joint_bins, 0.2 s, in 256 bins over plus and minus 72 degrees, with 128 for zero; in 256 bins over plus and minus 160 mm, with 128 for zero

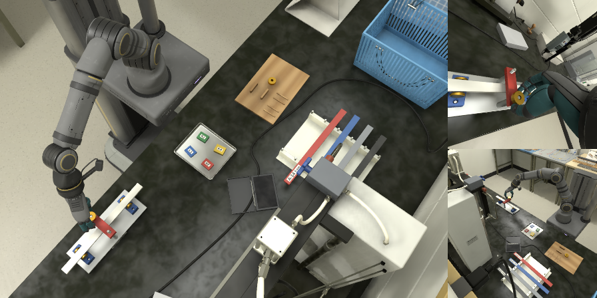R joints 64 21 -9 91 30 40 -48, 276 -464 54, -3 1 -100, 74 -68 -3, 26, tips 13 22 104, 19 64 106, 5 57 105. Torso joints 518. Base. Camera 727 -456 1222, -23 29 -93, 79 61 0

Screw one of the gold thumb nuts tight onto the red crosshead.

137 142 135 107 130 155 99 78 128 125 129 128 132 129 128 126 128 128 128 128 128
